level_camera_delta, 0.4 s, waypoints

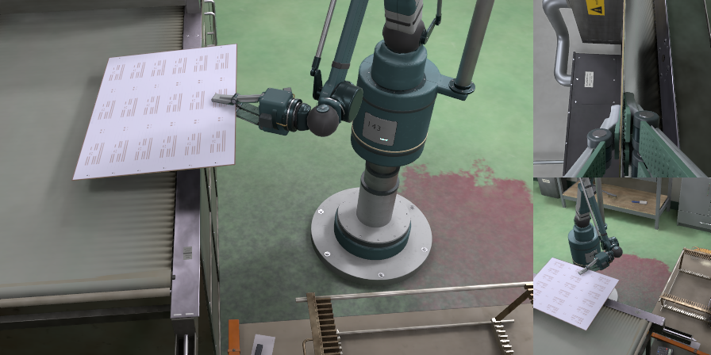R -141 1026 1317, -92 8 39, 8 100 -1, 1. Camera 2192, -1 71 70, 100 1 0

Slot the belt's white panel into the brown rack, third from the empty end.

R545417457500501493499
